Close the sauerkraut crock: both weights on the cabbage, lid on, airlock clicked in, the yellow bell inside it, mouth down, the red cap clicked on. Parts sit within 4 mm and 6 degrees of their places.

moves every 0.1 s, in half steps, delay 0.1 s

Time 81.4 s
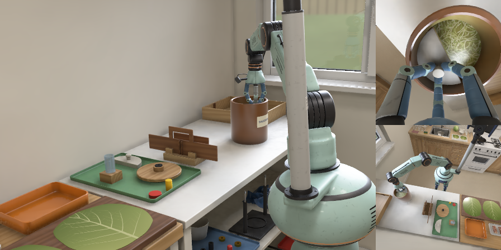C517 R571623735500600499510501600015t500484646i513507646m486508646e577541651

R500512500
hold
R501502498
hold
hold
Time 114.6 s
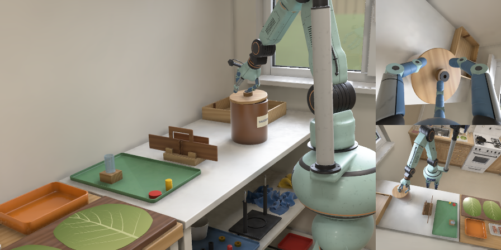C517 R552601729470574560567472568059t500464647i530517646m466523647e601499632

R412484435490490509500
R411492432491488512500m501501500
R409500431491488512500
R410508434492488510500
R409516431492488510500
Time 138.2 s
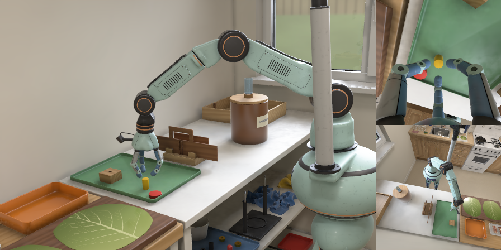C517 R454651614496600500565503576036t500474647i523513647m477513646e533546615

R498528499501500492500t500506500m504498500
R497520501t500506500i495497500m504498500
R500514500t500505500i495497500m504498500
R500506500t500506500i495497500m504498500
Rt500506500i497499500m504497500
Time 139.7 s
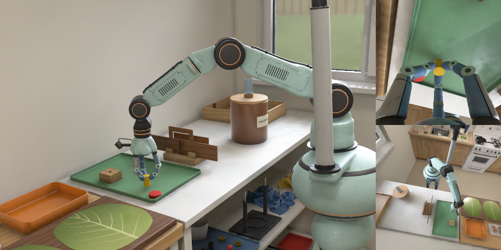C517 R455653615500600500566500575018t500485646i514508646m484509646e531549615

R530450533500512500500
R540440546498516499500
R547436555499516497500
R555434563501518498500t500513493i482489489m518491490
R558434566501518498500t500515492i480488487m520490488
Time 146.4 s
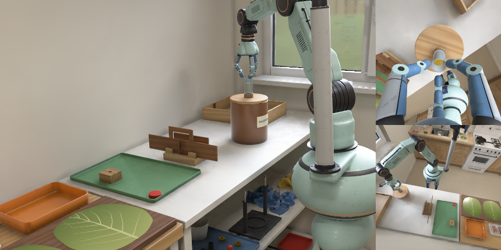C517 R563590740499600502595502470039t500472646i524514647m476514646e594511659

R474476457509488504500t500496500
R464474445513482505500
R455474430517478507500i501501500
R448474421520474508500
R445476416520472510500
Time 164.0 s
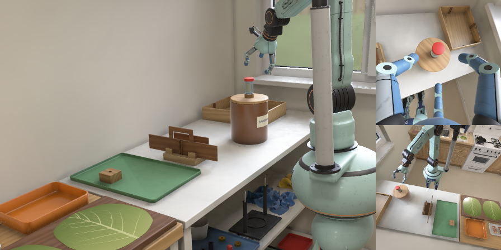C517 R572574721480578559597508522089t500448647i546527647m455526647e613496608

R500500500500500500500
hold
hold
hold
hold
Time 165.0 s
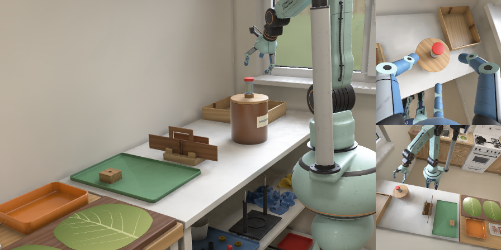C517 R572574721480578559597508522089t500448647i546527647m455526647e613496608

done
